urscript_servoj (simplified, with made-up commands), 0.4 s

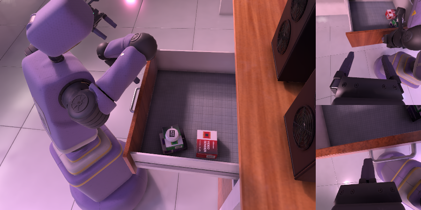R joints 122 -2 -113 115 88 -92 -14, 328 -7 692, 32 -40 -86, -79 -62 0, 0. L joints 31 61 16 127 109 -83 158, 353 173 833, 34 -73 -59, -91 -42 1, 68. Torso joints 114. Camera 46 -589 1405, 31 49 -82, 76 -64 -10
right: servoj([2.1327, -0.0425, -1.9794, 2.0034, 1.5300, -1.5992, -0.2399])
right: rq_move(255)
left: servoj([0.5418, 1.0723, 0.2839, 2.2239, 1.8996, -1.4510, 2.7617])
left: rq_move(0)
set_torso([0.114])

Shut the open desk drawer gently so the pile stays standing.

right: servoj([2.1238, 0.0446, -1.9963, 1.9421, 1.5014, -1.5580, -0.3712])
right: rq_move(254)
